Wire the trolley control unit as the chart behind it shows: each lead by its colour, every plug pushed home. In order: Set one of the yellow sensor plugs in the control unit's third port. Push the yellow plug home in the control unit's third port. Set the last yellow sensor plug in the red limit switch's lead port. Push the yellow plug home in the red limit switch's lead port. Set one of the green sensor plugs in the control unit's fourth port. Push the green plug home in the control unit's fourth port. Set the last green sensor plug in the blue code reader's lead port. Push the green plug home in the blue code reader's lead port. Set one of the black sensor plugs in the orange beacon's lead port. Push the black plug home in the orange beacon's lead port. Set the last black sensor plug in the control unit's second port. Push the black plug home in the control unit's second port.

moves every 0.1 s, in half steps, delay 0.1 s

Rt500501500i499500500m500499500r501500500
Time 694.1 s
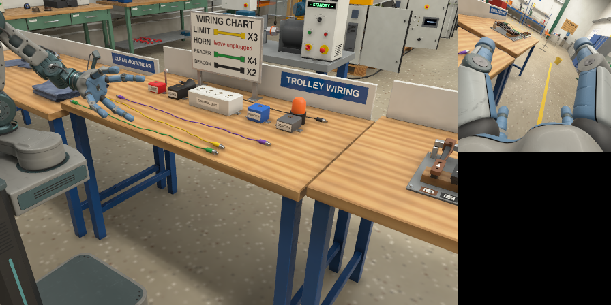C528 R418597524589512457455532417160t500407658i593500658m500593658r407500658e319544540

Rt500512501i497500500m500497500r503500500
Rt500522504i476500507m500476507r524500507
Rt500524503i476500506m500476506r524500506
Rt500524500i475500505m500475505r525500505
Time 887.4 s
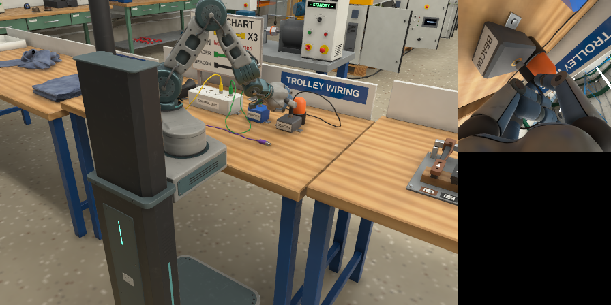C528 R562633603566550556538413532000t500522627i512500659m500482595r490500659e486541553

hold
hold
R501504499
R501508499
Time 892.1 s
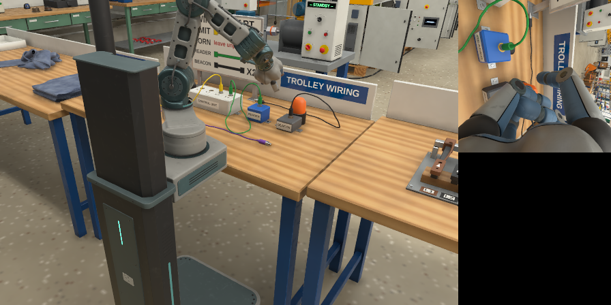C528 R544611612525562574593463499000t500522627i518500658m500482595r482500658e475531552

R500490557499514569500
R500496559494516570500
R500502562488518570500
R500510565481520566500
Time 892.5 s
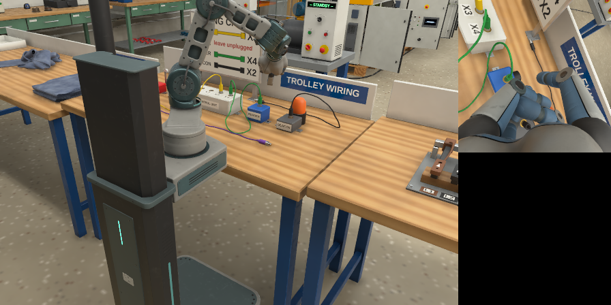C528 R542608624499569573599513489000t500522627i518500658m500482595r482500658e489533556

R500518565476522562500
R502526566470524560500
R505534566466526556500
R509548573460528550500
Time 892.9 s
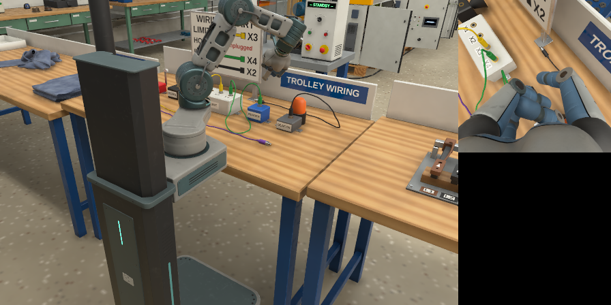C528 R542612637476575561580552468000t500522627i518500658m500482595r482500658e508540565

R510562579461526543500
R514582580473518527500
R519594577489510512500
R522594568e542594549
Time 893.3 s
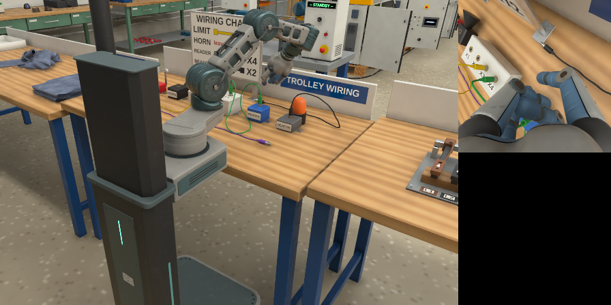C528 R544626653461580545555560441000t500522627i518500658m500482595r482500658e528555578

R526586558
R522566541
R517542526
R508520515
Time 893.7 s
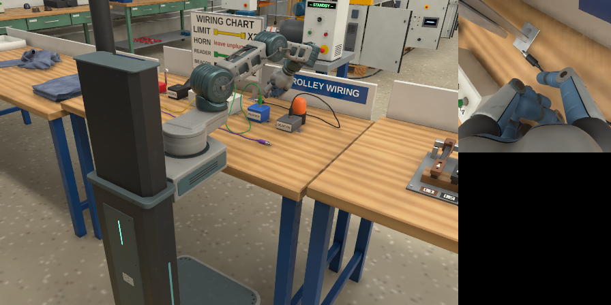C528 R548644664460580545553560439000t500522627i518500658m500482595r482500658e537574586

hold
hold
R501498501500500500500
hold
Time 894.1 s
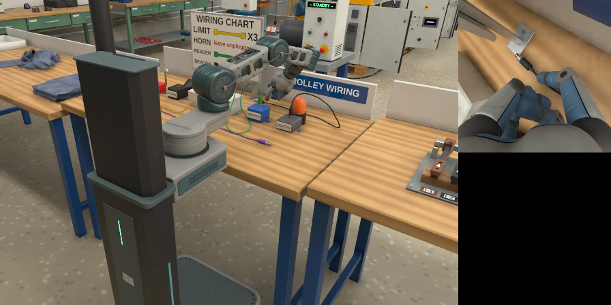C528 R549647666461580546553560440000t500522627i518500658m500482595r482500658e538577587

hold
R492500506500502500500
R482502516
R472506528500504500500
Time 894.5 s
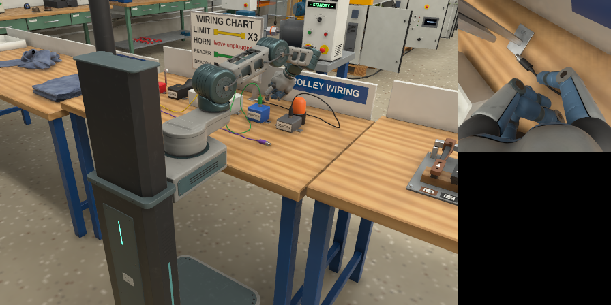C528 R549647667461580545552560440000t500522627i518500658m500482595r482500658e538577587

R466512534500508500500
R469516534500510500500
R473520530500510500500
R485524519
